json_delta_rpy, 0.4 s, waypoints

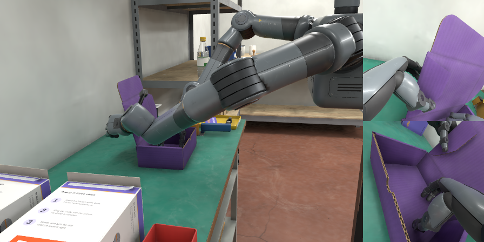R 597 -30 779, 1 0 -100, 75 66 1, 60, tips 17 9 124, 27 85 125, 6 86 125, -16 85 121. L 708 98 887, 6 -87 -49, -100 -7 0, 63, tips 17 -6 124, 27 -85 125, 6 -85 125, -16 -85 121. Base. Camera 208 1071 1199, 29 -92 -27, -96 -29 -3

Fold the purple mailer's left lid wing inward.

{"right": {"position": {"x": -1.6, "y": -2.2, "z": -7.5}, "rotation": {"roll": -0.3, "pitch": 0.6, "yaw": 0.2}, "grip": 0.64, "thumb": {"thumb_x": -1.6, "thumb_y": -0.3, "thumb_z": 0.3}, "index": {"index_x": -0.1, "index_y": -0.3, "index_z": 0.1}, "middle": {"middle_x": 0.0, "middle_y": 1.0, "middle_z": 0.1}, "ring": {"ring_x": -0.1, "ring_y": 0.2, "ring_z": 0.0}}, "left": {"position": {"x": -49.4, "y": 27.0, "z": -1.8}, "rotation": {"roll": 0.1, "pitch": 0.1, "yaw": 0.1}, "grip": 0.55, "thumb": {"thumb_x": 0.9, "thumb_y": -9.6, "thumb_z": -0.3}, "index": {"index_x": 0.2, "index_y": 0.1, "index_z": 0.0}, "ring": {"ring_x": 0.1, "ring_y": 0.0, "ring_z": 0.0}}, "base": {"forward": -0.1, "left": 0.0, "turn_left": 0.0}}
